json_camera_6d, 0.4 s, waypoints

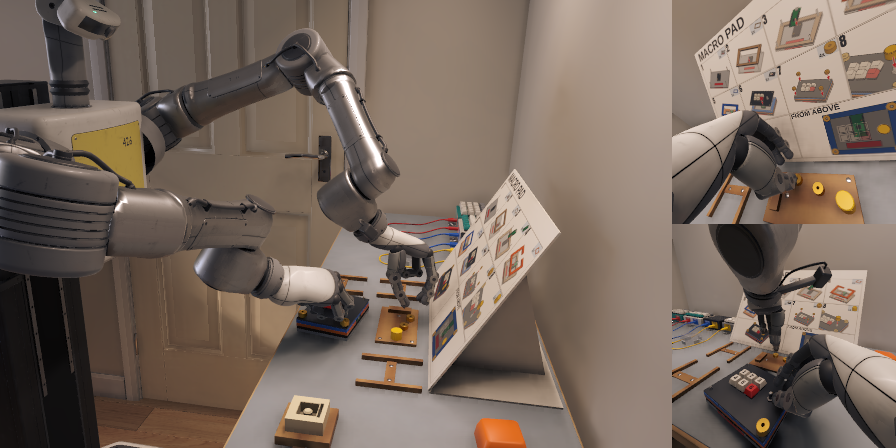R -13 152 954, 22 62 76, 97 -16 -16, 7, tips 17 39 135, 26 62 135, 7 62 135, -11 44 71. L 144 136 1003, 12 97 22, -93 18 -30, 19, tips 16 -33 134, 26 -68 136, 7 -68 135, -11 -44 71. Base. Camera 481, 2 -95 -30
{"right": {"position": [-0.013, 0.152, 0.954], "rotation": [-0.023, -0.772, 0.635, 0.975, -0.158, -0.157], "gripper": 0.007, "thumb": [0.017, 0.039, 0.135], "index": [0.026, 0.062, 0.135], "middle": [0.007, 0.062, 0.135], "ring": [-0.011, 0.044, 0.071]}, "left": {"position": [0.144, 0.136, 1.003], "rotation": [0.336, 0.173, -0.926, -0.935, 0.182, -0.305], "gripper": 0.019, "thumb": [0.016, -0.033, 0.134], "index": [0.026, -0.068, 0.136], "middle": [0.007, -0.068, 0.135], "ring": [-0.011, -0.044, 0.071]}, "base": [0.000, 0.000, 0.000]}

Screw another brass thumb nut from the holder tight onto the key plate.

{"right": {"position": [-0.015, 0.167, 0.960], "rotation": [-0.022, -0.773, 0.634, 0.975, -0.158, -0.158], "gripper": 0.007, "thumb": [0.017, 0.039, 0.134], "index": [0.025, 0.062, 0.136], "middle": [0.007, 0.063, 0.136], "ring": [-0.011, 0.044, 0.071]}, "left": {"position": [0.138, 0.150, 1.004], "rotation": [0.335, 0.286, -0.898, -0.942, 0.078, -0.326], "gripper": 0.019, "thumb": [0.016, -0.033, 0.134], "index": [0.026, -0.068, 0.136], "middle": [0.007, -0.068, 0.135], "ring": [-0.011, -0.043, 0.071]}, "base": [0.000, 0.000, 0.000]}
